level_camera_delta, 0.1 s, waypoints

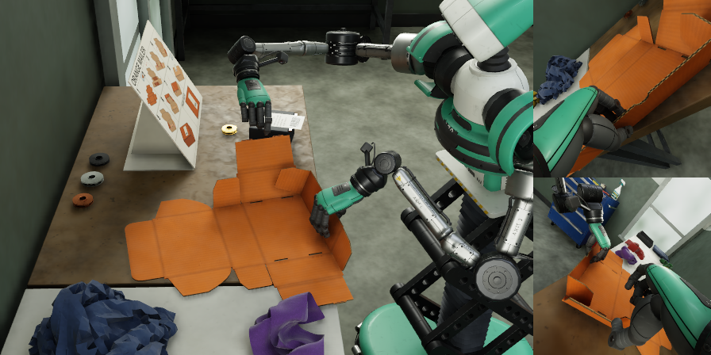R -4 854 1477, 8 95 -30, 24 -31 -92, 33, tips 15 14 109, 15 80 111, 6 44 75, -10 40 66, -21 39 60. L 142 983 1262, -11 99 -1, 99 11 11, 0, tips 19 -39 123, 23 -53 125, 4 -51 123, -12 -48 120, -27 -51 109. Base. Camera 1011, 0 56 83, 100 -1 0

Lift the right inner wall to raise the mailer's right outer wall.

R500500501500500500501t500500500i500500500m500500500r500500500l499500500 L485495531500501498500t500474488i497514494m500504498r500500500l500500500 B500500500
